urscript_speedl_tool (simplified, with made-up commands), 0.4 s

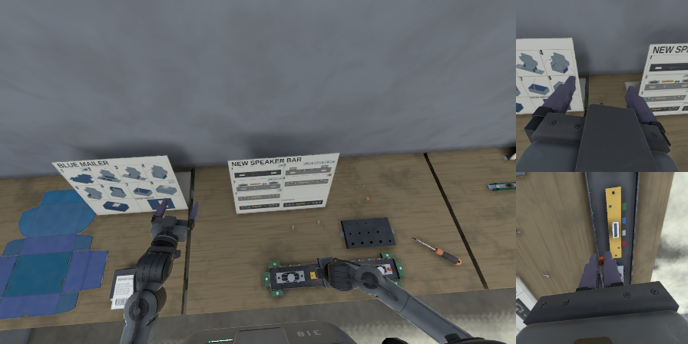R 257 863 -83, 0 100 0, 14 0 -99, 14. L -266 634 135, 0 46 89, 99 15 -8, 94. Base. Head -4 68. Camera 946, 0 93 38, 100 0 0

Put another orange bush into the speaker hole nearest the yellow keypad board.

right: speedl(in_tool([-0.145, 0.058, 0.058, -0.01, -0.01, 0.16]), a=5)
right: rq_move(228)
left: speedl(in_tool([0.000, 0.000, 0.000, 0.00, 0.00, 0.00]), a=5)
left: rq_move(0)
set_base([0.000, 0.000, 0.000])
set_head([0.00, 0.00])
